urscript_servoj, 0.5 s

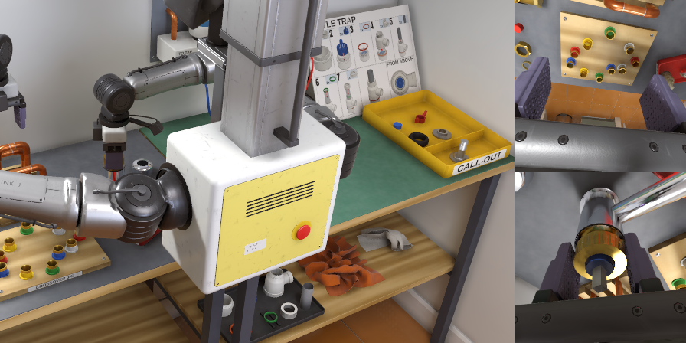R joints 95 6 -95 97 94 -85 -155, 438 85 113, 0 0 -100, -92 40 0, 47. L joints 114 68 -92 113 107 -105 47, 430 360 277, 0 0 -100, 0 -100 0, 94. Torso joints 386. Camera -998 779 1172, 65 -51 -56, -56 -82 11
servoj([1.6526, 0.0983, -1.6537, 1.6989, 1.6421, -1.4887, -2.7037]) # right
rq_move(128) # right
servoj([1.9966, 1.1788, -1.5980, 1.9659, 1.8698, -1.8399, 0.8256]) # left
rq_move(0) # left
set_torso([0.386])

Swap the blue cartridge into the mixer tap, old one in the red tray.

servoj([1.6736, 0.0968, -1.6771, 1.6975, 1.6628, -1.4637, -1.5451]) # right
rq_move(161) # right
servoj([1.9972, 1.1786, -1.5976, 1.9653, 1.8701, -1.8408, 0.8253]) # left
